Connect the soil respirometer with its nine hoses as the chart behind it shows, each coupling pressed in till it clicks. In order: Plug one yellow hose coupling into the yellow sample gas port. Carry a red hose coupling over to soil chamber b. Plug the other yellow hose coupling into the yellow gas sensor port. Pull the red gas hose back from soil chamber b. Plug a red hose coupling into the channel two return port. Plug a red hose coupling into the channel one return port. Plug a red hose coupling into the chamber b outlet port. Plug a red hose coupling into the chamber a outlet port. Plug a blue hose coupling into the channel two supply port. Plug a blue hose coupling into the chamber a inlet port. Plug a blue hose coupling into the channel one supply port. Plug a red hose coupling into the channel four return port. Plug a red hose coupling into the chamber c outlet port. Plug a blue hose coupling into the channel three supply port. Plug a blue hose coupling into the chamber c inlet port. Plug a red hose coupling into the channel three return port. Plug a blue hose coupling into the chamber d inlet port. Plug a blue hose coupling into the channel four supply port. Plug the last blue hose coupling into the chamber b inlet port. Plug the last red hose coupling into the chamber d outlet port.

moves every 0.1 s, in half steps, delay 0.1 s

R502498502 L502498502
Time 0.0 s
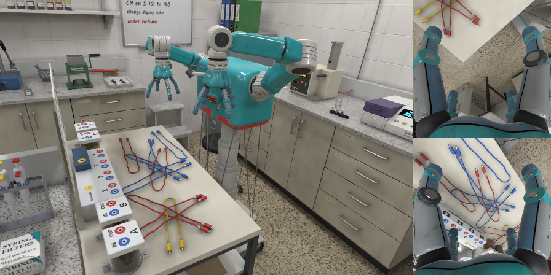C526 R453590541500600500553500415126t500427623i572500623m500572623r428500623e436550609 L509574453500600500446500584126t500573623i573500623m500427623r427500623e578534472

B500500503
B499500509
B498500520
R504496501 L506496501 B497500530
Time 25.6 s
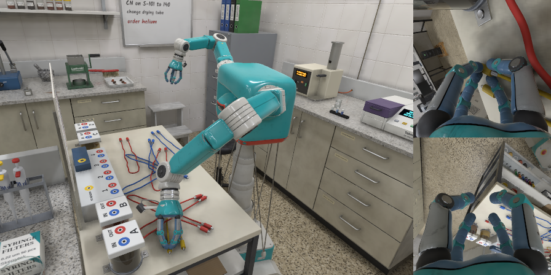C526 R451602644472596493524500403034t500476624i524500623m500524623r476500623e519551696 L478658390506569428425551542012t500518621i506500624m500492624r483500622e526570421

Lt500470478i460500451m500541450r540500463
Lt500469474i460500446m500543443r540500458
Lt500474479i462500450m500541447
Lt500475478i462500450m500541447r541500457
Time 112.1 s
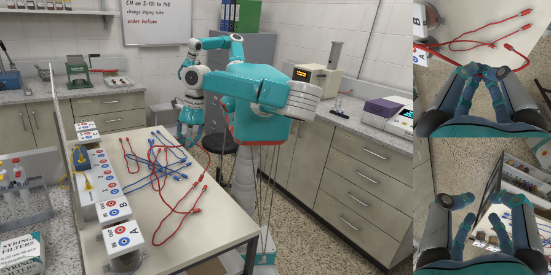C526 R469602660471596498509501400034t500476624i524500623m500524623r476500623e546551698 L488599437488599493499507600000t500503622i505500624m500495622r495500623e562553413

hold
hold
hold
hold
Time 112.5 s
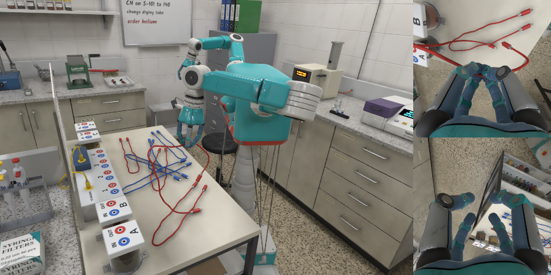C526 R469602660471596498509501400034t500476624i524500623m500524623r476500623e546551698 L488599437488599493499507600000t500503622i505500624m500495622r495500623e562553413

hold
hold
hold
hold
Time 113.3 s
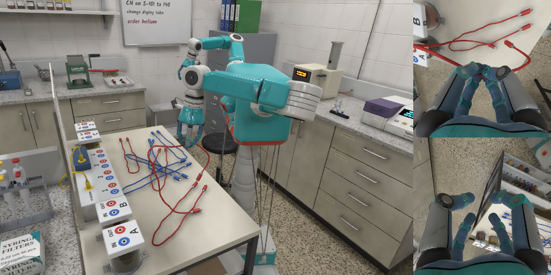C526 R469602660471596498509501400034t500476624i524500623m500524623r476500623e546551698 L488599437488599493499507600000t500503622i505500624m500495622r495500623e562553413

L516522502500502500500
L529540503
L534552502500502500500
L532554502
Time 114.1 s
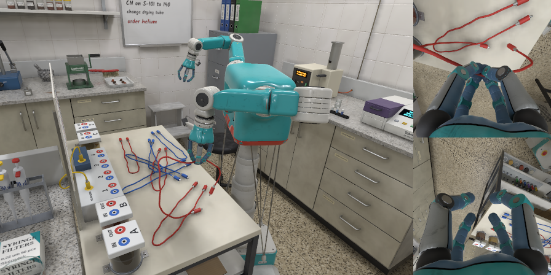C526 R469602660471596498509501400034t500476624i524500623m500524623r476500623e546551698 L498618437490599494502506600000t500503622i505500624m500495622r495500623e570556413

L497548494
L487550492502504500500
L481550490502504500500
L472550487
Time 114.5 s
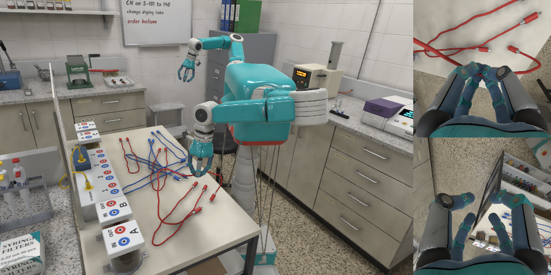C526 R469602660471596498509501400034t500476624i524500623m500524623r476500623e546551698 L496630436490599495504506600000t500503622i505500624m500495622r495500623e566556413

L466550484500502498500
L460554483
L455556481500504500500
L453558482502504500500
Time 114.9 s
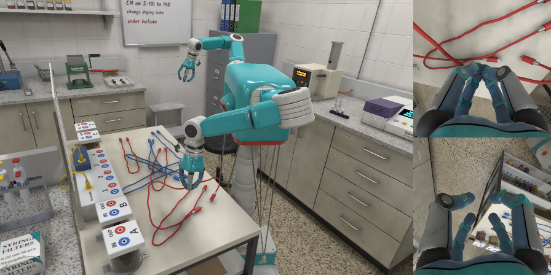C526 R469602660471596498509501400034t500476624i524500623m500524623r476500623e546551698 L488642433492600495505506600000t500503622i505500624m500495622r495500623e553558412

L456556483e432512504
L464546486500502500500
L471532490500502500500
L481524490
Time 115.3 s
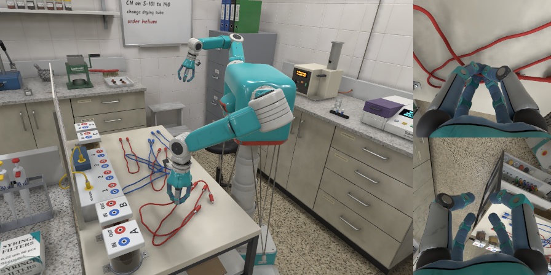C526 R469602660471596498509501400034t500476624i524500623m500524623r476500623e546550698 L479653429492600496508505600000t500503622i505500624m500495622r495500623e541561413

L485518492t500466465i458500444m500541447r543500445
L492508497t500477479i467500463m500532466r534500465
Lt500500494i492500488m500507490r509500489
Lt500522500i523500499m500477501r477500500
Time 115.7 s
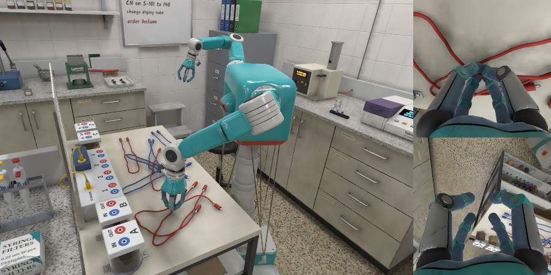C526 R469602660471596498509501400034t500476624i524500623m500524623r476500623e546550698 L476657428492600496508505600000t500504622i506500623m500495622r495500623e538562413

L502498500t500529501i528500501m500472502r472500501
Lt500524503i527500502m500474503r475500503
Li514500501m500486501r486500501
Li504500500r495500500
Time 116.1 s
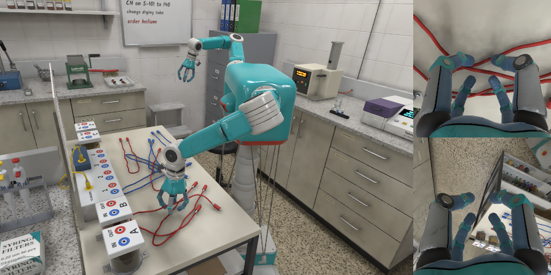C526 R469602660471596498509501400034t500476624i524500623m500524623r476500623e546550698 L476657428492600496508505600047t500531623i530500623m500470623r471500623e538562413

Lm500499500r499500500
hold
L500496500
L500486500
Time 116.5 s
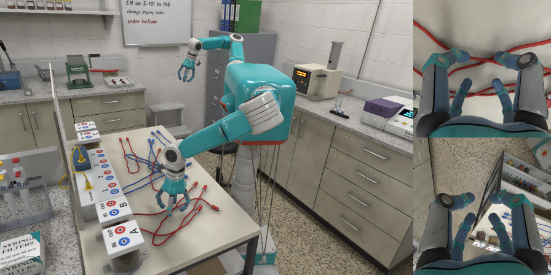C526 R469602660471596498509501400034t500476624i524500623m500524623r476500623e546550698 L476657428492600496508505600051t500532623i532500623m500468623r468500623e538562413

L500474500
L502466502
L504462501
L506460503
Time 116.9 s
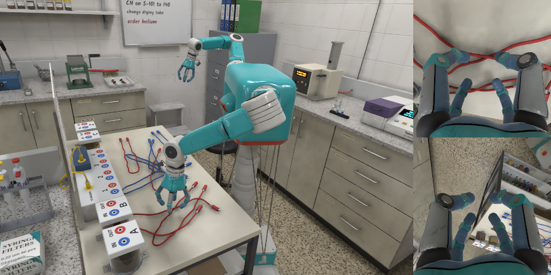C526 R469602660471596498509501400034t500476624i524500623m500524623r476500623e546550698 L476651428492600496508505600051t500532623i532500623m500468623r468500623e541560413

L511460505
L515460506
L517462510
L520462512
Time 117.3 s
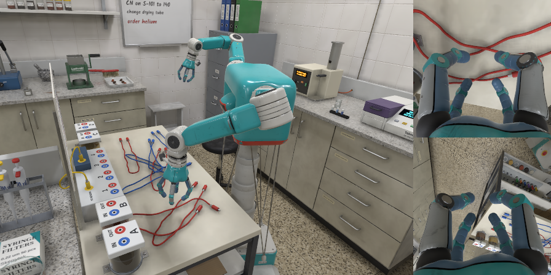C526 R469602660471596498509501400034t500476624i524500623m500524623r476500623e546550698 L479643430492600496508505600051t500532623i532500623m500468623r468500623e547558413

L522462513
L522468513
L517476510
L511486505
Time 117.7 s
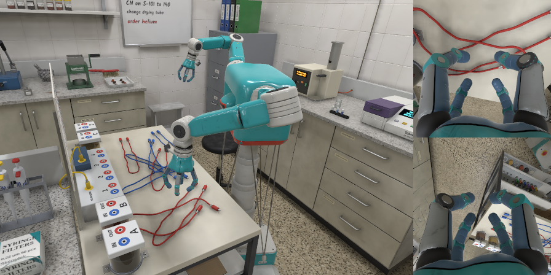C526 R469602660471596498509501400034t500476624i524500623m500524623r476500623e546550698 L483636432492600496508505600051t500532623i532500623m500468623r468500623e552556412

hold
hold
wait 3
L500500500
hold
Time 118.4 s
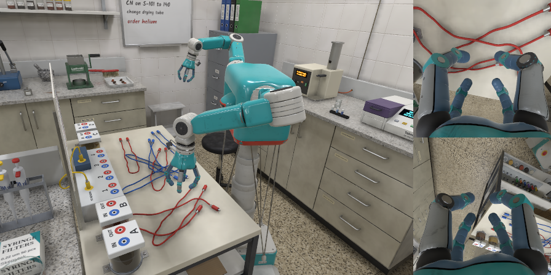C526 R469602660471596498509501400034t500476624i524500623m500524623r476500623e546550698 L484636433492600496508505600051t500532623i532500623m500468623r468500623e553556412

hold
hold
L508496503498496498500t500495500i496500500m500504500r505500500
L517494506498488496500
L519492508497474492500t500495500i496500500m500504500
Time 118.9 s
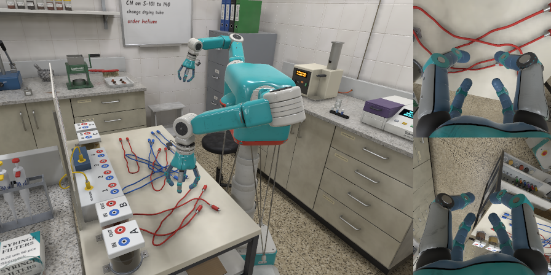C526 R469602660471596498509501400034t500476624i524500623m500524623r476500623e546550698 L485636433493600495506506600047t500530623i530500623m500469623r470500623e553556412

L521492509495464489500t500495500i496500500m500504500r505500500
L522492511490454487500i496500500m500504500
L522492511488448487500t500499500i499500500m500501500r501500500
L521492509484446488500t500492497i488500496m500512496r512500496
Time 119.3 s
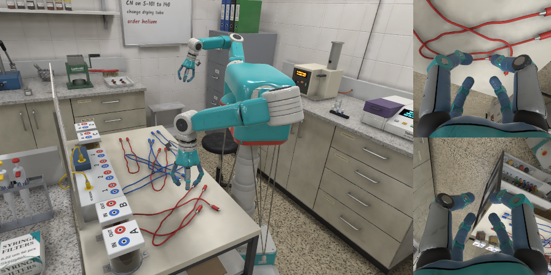C526 R469602660471596498509501400034t500476624i524500623m500524623r476500623e546550698 L490634435504599489478512597037t500524623i526500623m500474623r475500623e550556413

L523494509483446490500t500499500i498500500m500502500r501500500e472492505
L523496509483446490500t500494498i492500497m500508497r509500497
L523496509481446490500t500503502i503500502m500497502r496500502
L523498509479446493500t500503501
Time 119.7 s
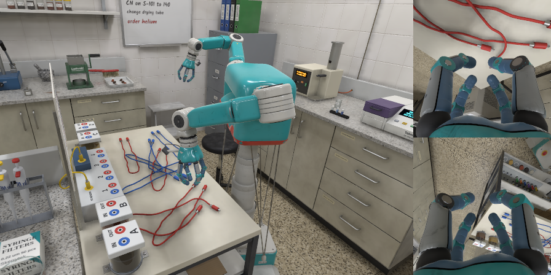C526 R469602660471596498509501400034t500476624i524500623m500524623r476500623e546550698 L495633436517596480444526578026t500520622i520500621m500480621r481500621e544555414

L523498509477448493500i504500502
L524500511475450493500
L524502511471450495500
L521504509469450498500e465498510
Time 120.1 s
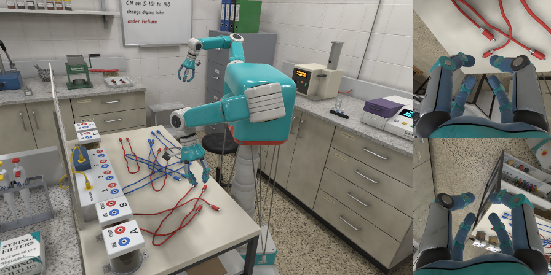C526 R469602660471596498509501400034t500476624i524500623m500524623r476500623e546550698 L500633438531591472421541545033t500524623i523500623m500477623r477500623e538555415

L521506507469450498500e461498513
L521508507468452498500
L521512509468456498500
L519514508470462500500
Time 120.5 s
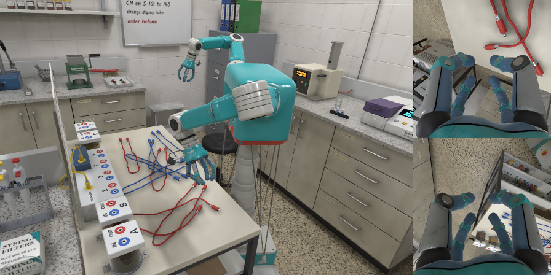C526 R469602660471596498509501400034t500476624i524500623m500524623r476500623e546550698 L505635440543583464412548504033t500524623i523500623m500477623r477500623e529556418

L519514508474468501500
L519516508482480500500
L517518506492490501500
L517520506498496500500
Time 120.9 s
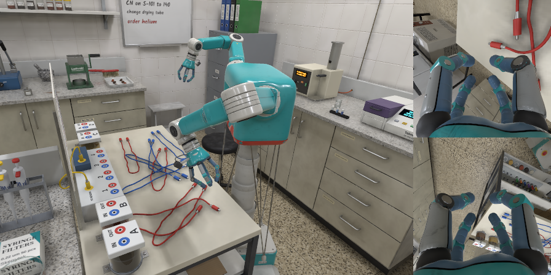C526 R469602660471596498509501400034t500476624i524500623m500524623r476500623e546550698 L509639441550576460414546479033t500524623i523500623m500477623r477500623e525558419

L517518506
L511510505
L504502501
hold
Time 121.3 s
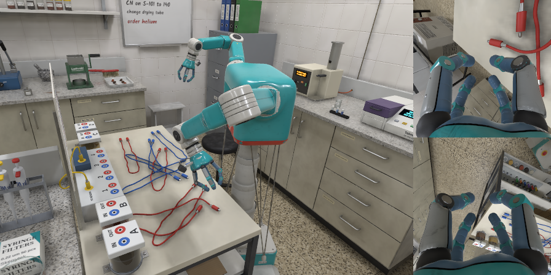C526 R469602660471596498509501400034t500476624i524500623m500524623r476500623e546550698 L511642442551576460414546478033t500524623i523500623m500477623r477500623e525560419

hold
L503506494
L505516489
L508530481500502502500
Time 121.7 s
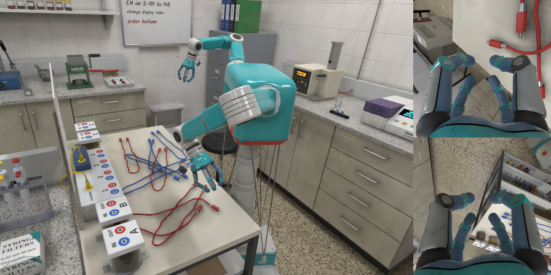C526 R469602660471596498509501400034t500476624i524500623m500524623r476500623e546550698 L512644441551576460414546478033t500524623i523500623m500477623r477500623e525560419

L509540477
L511544476500502500500e496516499
L509542479500502500500
L506538485
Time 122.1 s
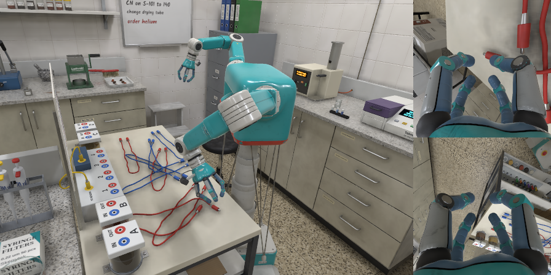C526 R469602660471596498509501400034t500476624i524500623m500524623r476500623e546550698 L513653436550576459414546479033t500524623i523500623m500477623r477500623e525564418

L505534491
L505526495
L504518498
Lt500499501i497500500m500504500r503500500
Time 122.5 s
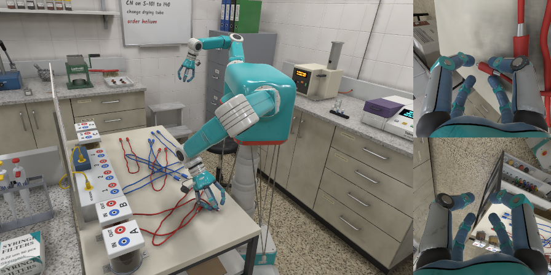C526 R469602661471596498509500400034t500476624i524500623m500524623r476500623e546550698 L514658435550577459413545479030t500520621i523500623m500477623r480500622e523567418

L504512498500502500500t500499502i496500500m500505500r502500501
Lt500499502i496500500m500505500r502500501
Lt500506502i496500500m500505500r496500502
Li496500500m500505500
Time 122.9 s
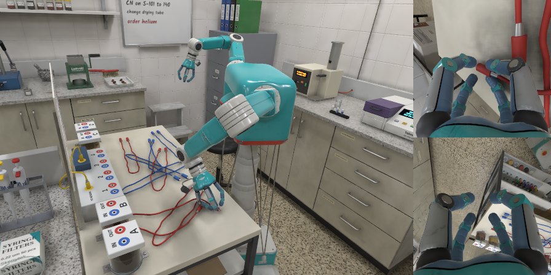C526 R469603661471596498509500400034t500476624i524500623m500524623r476500623e546550698 L514659435549577459413545480021t500516621i519500623m500482623r483500622e523567418

Li496500500m500505500
Lt500506502i495500500m500505500
Li495500500m500506500
Li495500500m500506500
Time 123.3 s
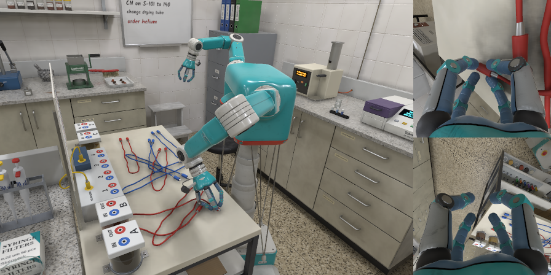C526 R469603661471596498509500400034t500476624i524500623m500524623r476500623e546550698 L514659435549577459413544480016t500517621i515500623m500487624r483500621e523567418

Li495500500m500506500
Li495500500m500506499
Li495500500m500501499
Li495500500
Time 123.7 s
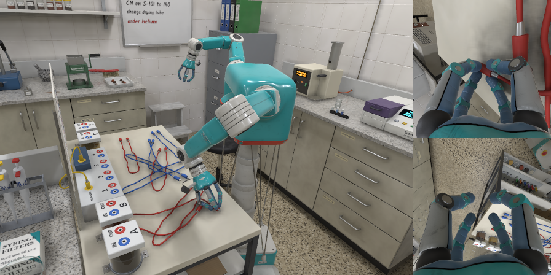C526 R469603661471596498509500400034t500476624i524500623m500524623r476500623e546550698 L514659435549577459413544480013t500517621i510500624m500490624r483500621e523567418

Lt500497499i489500493m500514492r507500497
Lt500483490i470500475m500533474r527500483
Lt500471478i459500452m500543452r540500463
Lt500474481i461500457m500542456r536500468
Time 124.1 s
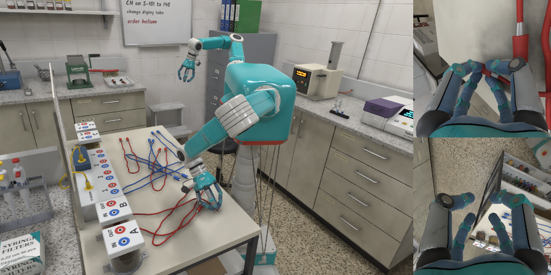C526 R469602661471596498509500400034t500476624i524500623m500524623r476500623e546550698 L514659434549576458413545480009t500515620i507500622m500493623r486500620e523567418

Lm500540456r536500468
Li464500460m500539456r537500465
Lt500476481m500539455r537500464
Li464500459m500540454r538500463
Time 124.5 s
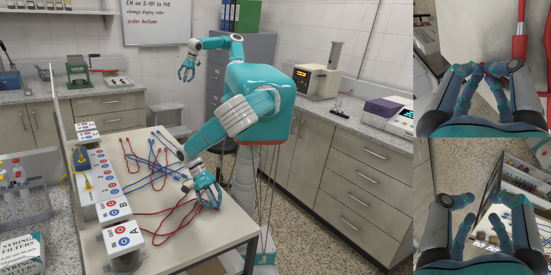C526 R469603661471596498509500400034t500476624i524500623m500524623r476500623e546550698 L514658434550576458414546479005t500513619i505500620m500495622r485500621e523567418

L502510498t500475480i463500458m500540453r538500462
L500500498t500475479i463500456m500540451r539500460
L500488498t500474479i462500455m500540450
L500476498t500474478i462500454m500540449r540500458
L502470500t500475479i464500457m500539453r539500461
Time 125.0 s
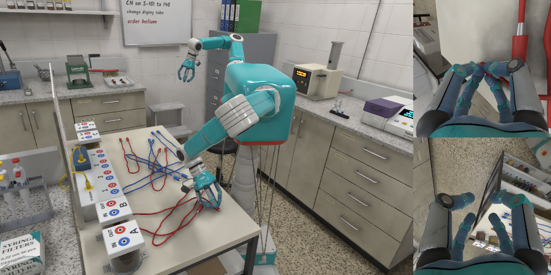C526 R469602660471596498509501400034t500476624i524500623m500524623r476500623e546550698 L514657434550576459413545480003t500513619i504500620m500496621r485500621e525566418

L502478502t500479485i467500467m500535463r534500470
Lt500482487i470500471m500533468r531500474
hold
hold
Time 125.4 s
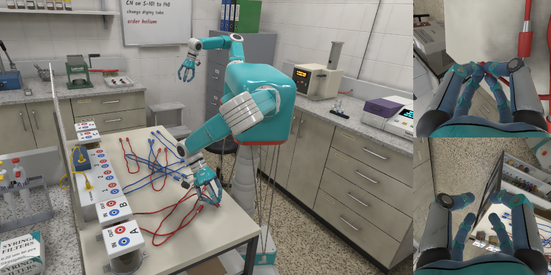C526 R469602660471596498509501400034t500476624i524500623m500524623r476500623e546550698 L514654434549577459413545480004t500513619i504500620m500496621r485500621e526564417

hold
L502486500
L502472500
L500450500498498502500
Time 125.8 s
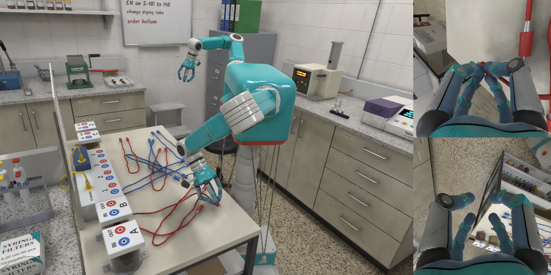C526 R469602660471596498509501400034t500476624i524500623m500524623r476500623e546550698 L514651434549577459413545480004t500513619i505500620m500496621r485500621e527563417

L498432500499496506500
L492424503496492517500
L485426506491488525500
L473436511488482536500
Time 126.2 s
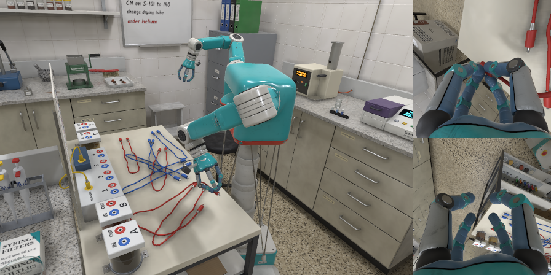C526 R469602660471596498509501400034t500476624i524500623m500524623r476500623e546550698 L512637435542581459410534474004t500513619i505500620m500496621r485500621e537557415

L464448515489478544500e530476500
L456460516492474547500e522480501
L446470519492472549500e506486503
L432480524494472549500
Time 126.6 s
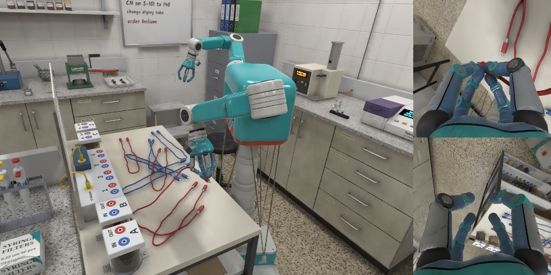C526 R469602660471596498509501400034t500476624i524500623m500524623r476500623e546551698 L502628438520589459410500456004t500513619i505500620m500496621r485500621e541553415

L415486531496474549500
L396490537500472548500
L384490542502472548500
L379490545504472550500t500480486i468500469m500535465r533500472e427494531
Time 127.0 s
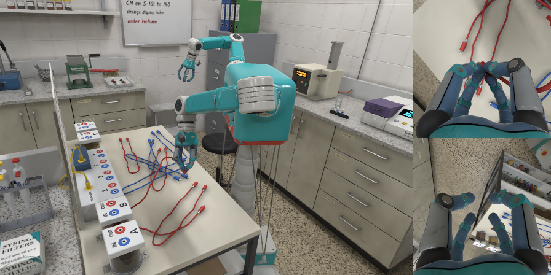C526 R469602660471596498509501400034t500476624i524500623m500524623r476500623e546551698 L480626447496592460427470439004t500513619i505500620m500496621r485500621e530551419

L379490545506472550500t500477482i465500462m500537458r536500466e431494533
L378488543508472549500t500474479i463500456m500539452r539500460
L378490543510474549500t500473477i462500453m500540449r540500457
L382490541512474549500
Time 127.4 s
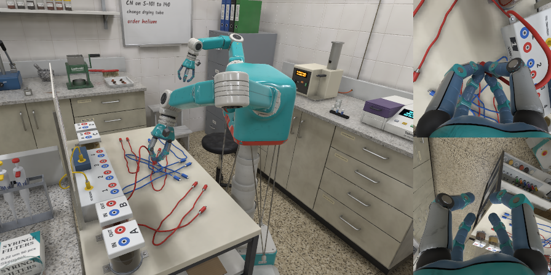C526 R469602660471596498509501400034t500476624i524500623m500524623r476500623e546550698 L453624457471588462456453424003t500513619i504500620m500496621r486500621e516552427

L388490538514474549500
L399496533516476548500e453522530
L412502525516478546500e463522525
L425510513515482538500e468528520
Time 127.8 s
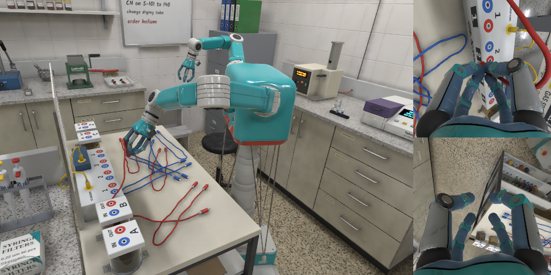C526 R469603660471596498509501400034t500476624i524500623m500524623r476500623e546551698 L430623465449578464488452413003t500513619i504500620m500496621r486500621e505556434

L432520506512488529500
L443530495508494517500
L454538487503498510500
L468532486500498504500t500475479i464500457m500539453r539500461
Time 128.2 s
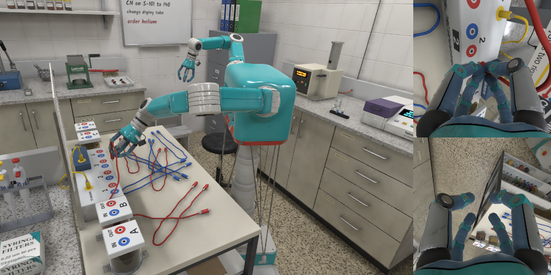C526 R469602660471596498509501400034t500476624i524500623m500524623r476500623e546551698 L417630464440572466500457410003t500513619i504500620m500496621r486500621e500564437

L480522488t500479485i467500467m500535463r534500470
L491508493t500481487i470500471m500533468r531500474
L500502498
hold
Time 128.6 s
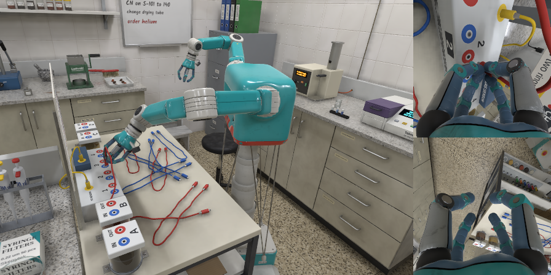C526 R469602660471596498509501400034t500476624i524500623m500524623r476500623e546551698 L414633463440572466500457410004t500513619i505500620m500496621r485500621e498567438

hold
L504504500
L506512499
L508518499500502502500
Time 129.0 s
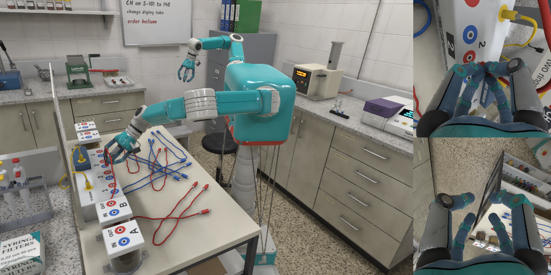C526 R469602660471596498509501400034t500476624i524500623m500524623r476500623e546551698 L415635463440572466500457410004t500513619i505500620m500496621r485500621e498567438

L506518501
L504514500
L500512502e493504507
L494508501
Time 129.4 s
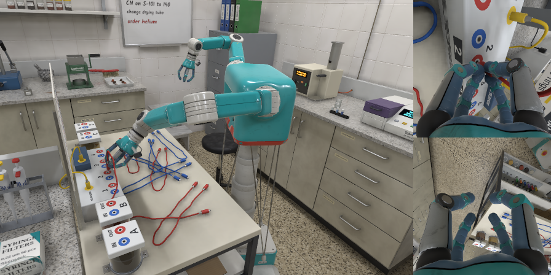C526 R469602660471596498509501400034t500476624i524500623m500524623r476500623e546550698 L415639463439572466500457410004t500513619i505500620m500496621r485500621e498569438

L492506501
L496508502
L500508502
L504510500t500478484i467500466m500536462r535500469
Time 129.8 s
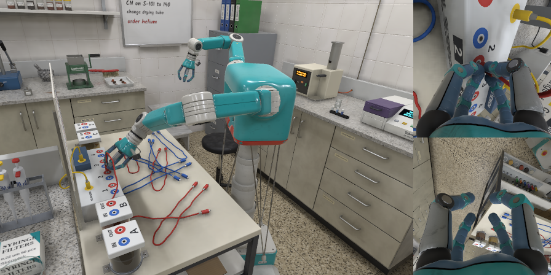C526 R469602660471596498509501400034t500476624i524500623m500524623r476500623e546550698 L414640463439571466500457410004t500513619i505500620m500496621r485500621e497570439

L502514500t500475480i464500459m500538455r538500463
Lt500473477i462500453m500540449r540500457
hold
hold
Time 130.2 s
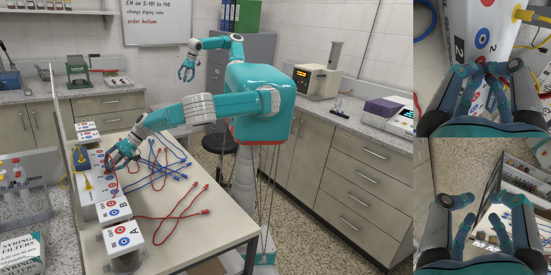C526 R469602660471596498509500400034t500476624i524500623m500524623r476500623e546550698 L414641463438571466500457410003t500513619i504500620m500496621r486500621e497571439

hold
L502504500
L502500500t500474478i463500454m500539450r540500458
Lt500480486i470500470m500532467r533500472
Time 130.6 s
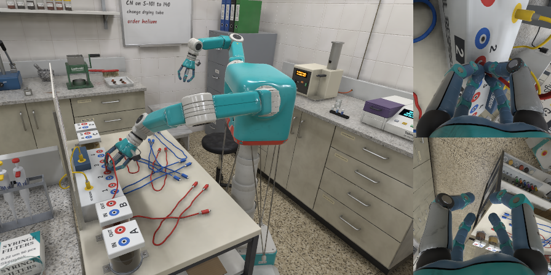C526 R469602660471596498509501400034t500476624i524500623m500524623r476500623e546550698 L414641463438571466500457410003t500513619i504500620m500496621r486500621e497571439

Lt500495498i493500493m500508492r514500492
Lt500507503i514500502m500486501r496500501
Lt500509504i516500503m500484502r493500502
Lt500509504r492500502
